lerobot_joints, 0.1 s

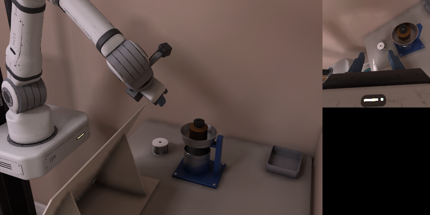R joints 19 18 102 43 88 81, 512 8 1140, -10 75 -65, 90 -21 -39, 60. Torso joints 503. Base. Camera 846 -726 1499, -35 83 -44, 92 39 1
{"j1.pos": 18.6, "j2.pos": 18.4, "j3.pos": 102.1, "j4.pos": 42.9, "j5.pos": 87.8, "j6.pos": 81.4, "grip.pos": 55, "t1.pos": 502.6, "forward.pos": 0.0, "left.pos": 0.0, "turn_left.pos": 0.0}

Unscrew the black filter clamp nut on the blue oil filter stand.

{"j1.pos": 8.2, "j2.pos": 19.3, "j3.pos": 97.7, "j4.pos": 35.9, "j5.pos": 84.8, "j6.pos": 94.3, "grip.pos": 55, "t1.pos": 502.7, "forward.pos": 0.0, "left.pos": 0.0, "turn_left.pos": 0.0}
